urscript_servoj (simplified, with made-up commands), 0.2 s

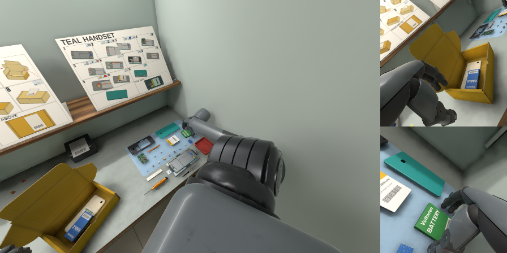R joints -24 44 15 91 36 -43 19, 381 -646 816, 1 -2 -100, 86 -50 1, 76, tips 17 0 123, 28 93 125, 6 93 124, -13 40 66. L joints 6 53 -29 126 48 -45 0, 503 133 938, 16 -17 -97, -66 71 -24, 52, tips 17 -12 124, 27 -81 125, 6 -81 125, -13 -40 66. Torso joints 724. Base. Head -64 44. Camera 87 -73 1482, 32 -64 -70, -90 -45 0
right: servoj([-0.4129, 0.7696, 0.2678, 1.5949, 0.6299, -0.7561, 0.3347])
right: rq_move(52)
right: set_thumb([0.017, 0.000, 0.123])
right: set_index([0.028, 0.093, 0.125])
right: set_middle([0.006, 0.093, 0.124])
right: set_ring([-0.013, 0.040, 0.066])
left: servoj([0.0981, 0.9334, -0.5117, 2.2061, 0.8363, -0.7858, 0.0085])
left: rq_move(117)
left: set_thumb([0.017, -0.012, 0.124])
left: set_index([0.027, -0.081, 0.125])
left: set_middle([0.006, -0.081, 0.125])
left: set_ring([-0.013, -0.040, 0.066])
set_torso([0.724])
set_base([0.000, 0.000, 0.0000])
set_head([-1.1096, 0.7716])

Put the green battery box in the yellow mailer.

right: servoj([-0.4112, 0.7678, 0.2656, 1.5872, 0.6306, -0.7488, 0.3308])
right: rq_move(53)
right: set_thumb([0.018, 0.001, 0.123])
right: set_ring([-0.013, 0.041, 0.067])
left: servoj([0.0996, 0.9321, -0.5130, 2.2055, 0.8346, -0.7872, 0.0096])
left: set_ring([-0.013, -0.041, 0.066])
set_base([0.000, 0.000, 0.0001])
set_head([-1.1077, 0.7717])
